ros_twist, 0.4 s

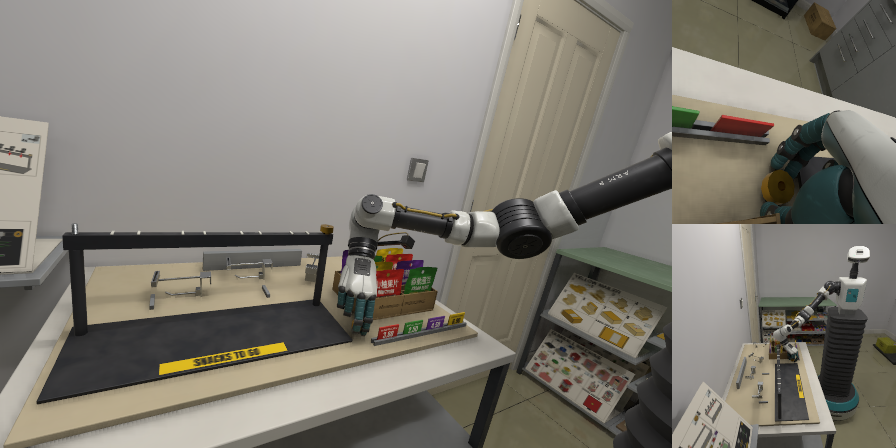R 449 -437 880, 0 0 -100, 29 96 0, 30, tips 15 25 125, 24 70 126, 6 69 126, -10 40 66, -21 39 60. Base. Camera 696 104 1230, -28 -93 -24, -96 25 14

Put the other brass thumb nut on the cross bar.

twist: {linear: {x: -0.001, y: 0.001, z: 0.000}, angular: {x: 0.00, y: 0.00, z: 0.00}}
gripper: {position: 0.009}
thumb: {thumb_x: 0.000, thumb_y: 0.000, thumb_z: -0.003}
index: {index_x: 0.000, index_y: -0.014, index_z: 0.000}
middle: {middle_x: 0.000, middle_y: 0.001, middle_z: 0.000}
ring: {ring_x: 0.000, ring_y: 0.000, ring_z: 0.000}
little: {little_x: 0.000, little_y: 0.000, little_z: 0.000}
cmd_vel: {linear: {x: 0.000, y: 0.000}, angular: {z: 0.000}}
